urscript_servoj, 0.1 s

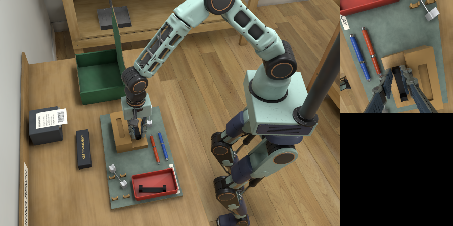R joints -1 41 21 99 -20 45 -73, 523 149 69, 0 0 -100, 97 26 0, 22. Torso joints 388. Base. Camera 427 920 1118, -2 -64 -77, -100 -1 3
servoj([-0.0175, 0.7070, 0.3727, 1.7202, -0.3477, 0.7767, -1.2763])
rq_move(214)
set_torso([0.388])
set_base([0.000, 0.000, 0.0000])

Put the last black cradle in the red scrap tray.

servoj([-0.0205, 0.7141, 0.3689, 1.7235, -0.3512, 0.7656, -1.2719])
